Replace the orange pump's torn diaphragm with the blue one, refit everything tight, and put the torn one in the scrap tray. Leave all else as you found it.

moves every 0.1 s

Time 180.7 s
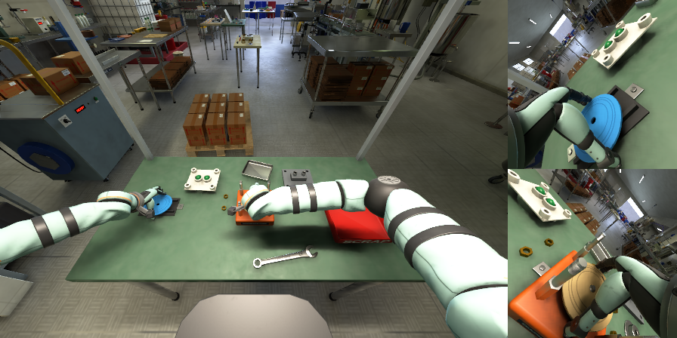C547 R503637336500600506501494600081t513484600i518595601m503595602e577580302 L410646340500600507499507400081t513516600i518409604m504406602e373572256 E500542

Lt500494502i500508503m500504502
Lt500494502i500508502m500504502
Lt500494502m500504502
Li500507502
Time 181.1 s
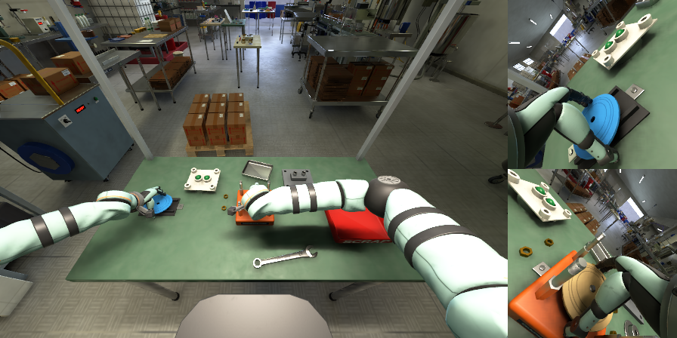C547 R503637336500600507501493600081t513484600i518595601m503595602e577580302 L410646340500600507499507400081t513511601i518413605m504410604e373572257 E500542

Lm500502501
Lt500501500i500504501m500501501
R501497499 L500501499t500503500i500503501m500500501
R501494499 L500503499t500503499i500502500
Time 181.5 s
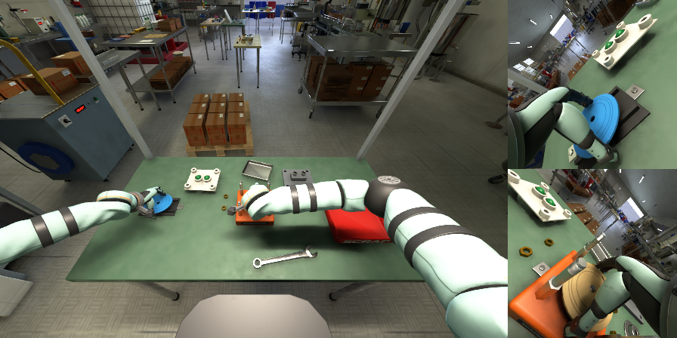C547 R503637336500600506501494600081t513484600i518595601m503595602e577580302 L410646340500600507499507400081t513511602i518414605m504410605e373572257 E500542

R501489499 L501504499t500503499
R501480499 L501504498
R500471500 L501504498i500501500
R500461499e501478507 Lm500499500
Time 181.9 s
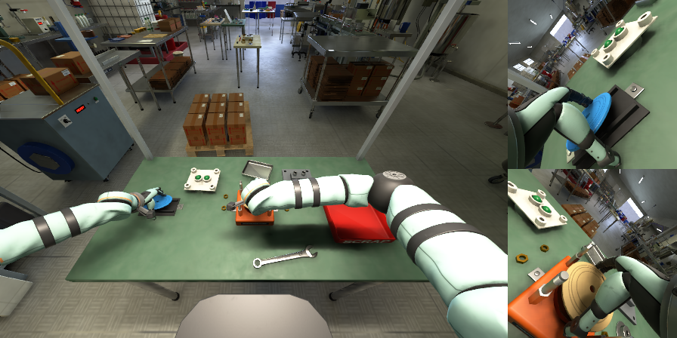C547 R503629336500600507501493600081t513484600i518595601m503595602e577576303 L410647340500600507499507400081t513515600i518414605m504410605e374573257 E500542

R503453499t499502501i500492503m501497501e503471508 Li500501500
R513457498 Lt500501500
R526466496 Li500501500
R539480495499500500500 Li500495498m500498499
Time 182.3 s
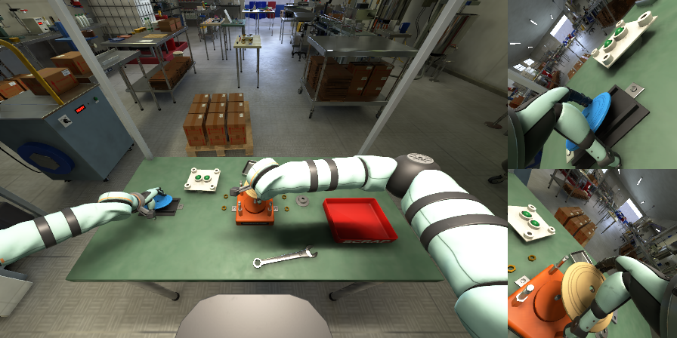C547 R509612336499600507501493600081t512482599i518594601m504594602e584565305 L410647340500600507499507400081t513516600i518413605m504409605e374573257 E500542

R548493493498500499500
R552499492 Lt500499500i500501500m500501500
R552500492499500500500 Li500504501
R551504493
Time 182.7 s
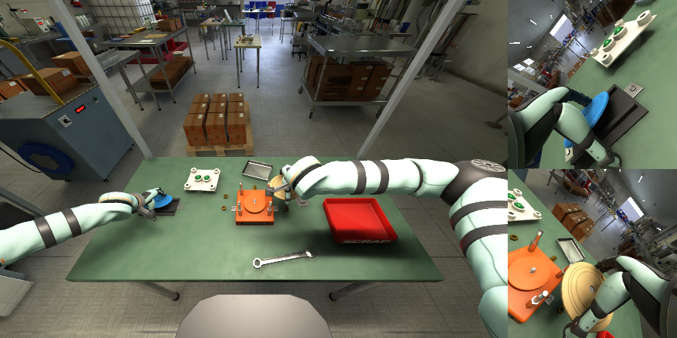C547 R530610332499600505501495600081t512482599i518594601m504594602e605562295 L410648340500600507499507400081t513516600i517412604m504409604e374573257 E500542

R551509493498500500500
R550511492
R549512492499500499500
R549513493499500499500
